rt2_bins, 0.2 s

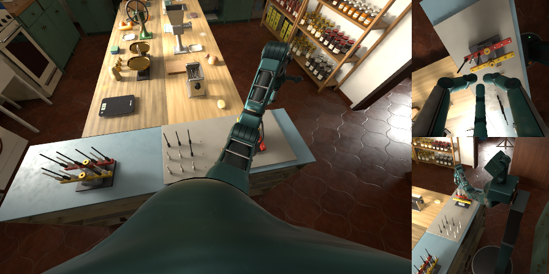R 565 -306 295, 1 0 -100, -67 74 -1, 13, tips 0 -16 152, 13 7 152, -12 7 152. Base. Camera 98 -8 774, 53 -5 -85, -10 -100 0

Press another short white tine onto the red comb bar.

0 123 158 145 128 129 130 223 128 128 128 128 128 128 128 128 128 128 128 128
